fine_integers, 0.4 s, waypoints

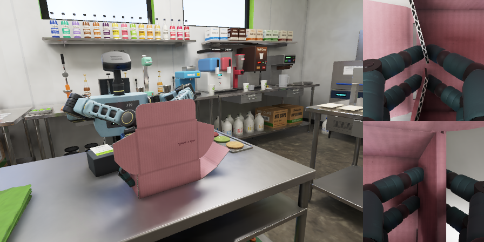R 705 -85 34, 54 -15 -83, 5 -98 21, 4, tips 19 -6 126, 19 15 128, -19 11 126, -19 -11 126. L 665 120 37, 42 1 -91, 4 -100 0, 0, tips 19 8 130, 19 -6 127, -19 -8 126, -19 7 125. Base. Camera 1343 -209 390, -88 41 -24, 43 90 -5
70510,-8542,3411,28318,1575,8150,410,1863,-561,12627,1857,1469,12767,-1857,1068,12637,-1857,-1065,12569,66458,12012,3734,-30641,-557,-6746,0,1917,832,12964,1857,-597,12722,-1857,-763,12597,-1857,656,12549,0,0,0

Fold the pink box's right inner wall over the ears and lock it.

70482,-8601,3437,28463,1514,8190,0,1872,599,12020,1857,-808,11628,-1857,-522,11900,-1857,16,12139,66474,11900,3748,-30657,-547,-6791,0,1875,-19,12573,1857,368,12216,-1857,489,11952,-1857,-483,11960,-3,3,-3
